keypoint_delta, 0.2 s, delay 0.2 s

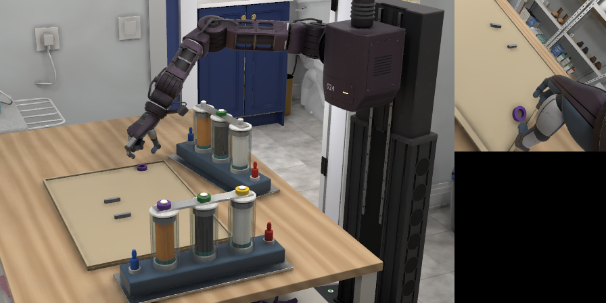R -221 799 1896, 0 100 0, -79 0 -62, 33, tips 13 8 93, 12 71 93, 5 37 62, -8 34 55, -18 33 50. Base. Camera 847, 0 38 92, 100 -1 0

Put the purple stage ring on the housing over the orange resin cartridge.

R495510501504500500496499496t500500500i500501500m500500500l500500500 B500500500
